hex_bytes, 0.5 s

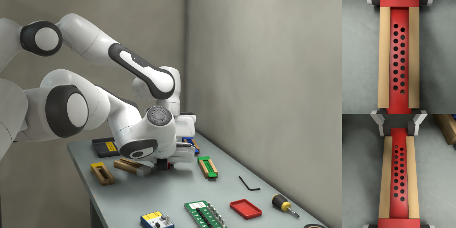R -18 576 1311, 4 78 63, 100 0 -6, 40. L -10 570 1444, -2 93 -36, -100 0 6, 24. Camera 596, 0 30 95, 100 -1 0

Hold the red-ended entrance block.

7FF8008008018037F7FFF7527FE7C4800800800FFF
